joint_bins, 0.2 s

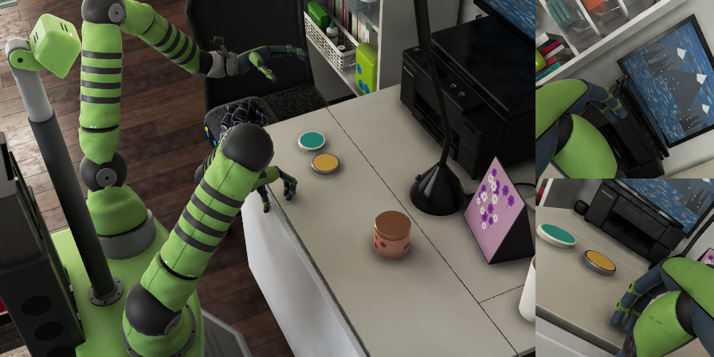R joints -28 46 26 131 63 -75 -38, 481 89 10, 38 0 -92, 92 -1 38, 52, tips 15 -8 146, 25 59 147, 6 58 145. L joints 0 12 -31 126 116 61 -63, 618 320 247, 50 -87 1, -86 -50 6, 118, tips 15 27 141, 23 -110 144, 6 -110 144. Torso joints 294. Camera 19 -1214 1414, 23 68 -69, 92 -38 -7

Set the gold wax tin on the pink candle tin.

129 116 132 124 136 137 113 205 128 124 126 127 146 126 127 141 127 128 128 128 128 128 128 128 255 128 128 128 128 128 128 128 128 128 128
